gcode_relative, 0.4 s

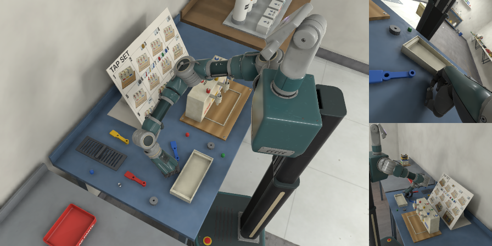R 374 19 803, 0 -1 -100, -95 33 0, 1, tips 18 34 106, 18 57 108, 6 44 67, -10 41 59, -22 41 54. Base. Camera 304 675 2042, 2 -60 -80, -99 -13 7

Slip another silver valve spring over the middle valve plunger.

G91 G1 X-23.5 Y-47.9 Z43.2 A0.1 B0.0 C-3.1 S0.6
